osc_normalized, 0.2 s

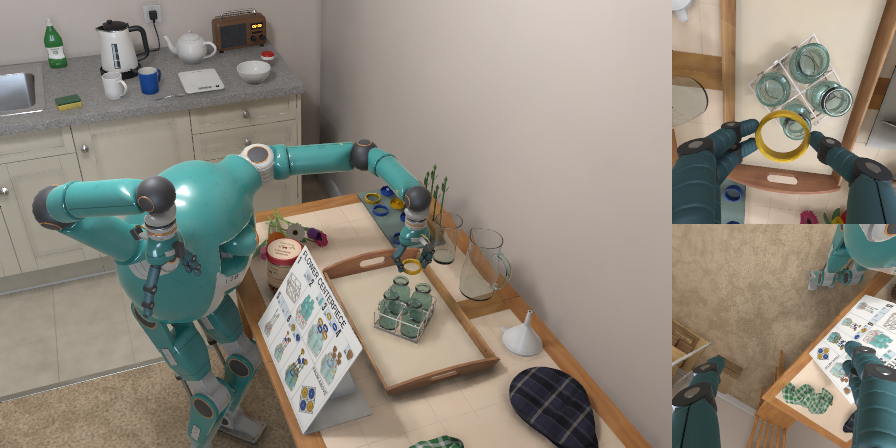R 283 -428 505, 0 0 -100, 0 100 0, 126, tips 0 -75 146, 12 74 147, -12 74 147. L 578 250 192, 1 1 -100, -62 -79 -2, 52, tips 0 35 145, 12 -35 146, -12 -35 146. Base. Camera 1044 -1218 1454, -35 72 -59, 89 46 2

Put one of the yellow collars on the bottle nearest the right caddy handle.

[0.000, 0.000, 0.000, 0.000, 0.000, 0.000, -1.00, 0.000, 0.000, 0.000, 0.000, 0.000, 0.000, 0.000, 0.000, 0.000, 0.141, -0.245, -0.050, 0.001, -0.010, -0.176, 0.40, 0.000, 0.000, 0.000, 0.000, 0.000, 0.000, 0.000, 0.000, 0.000, 0.000, 0.000, 0.000]
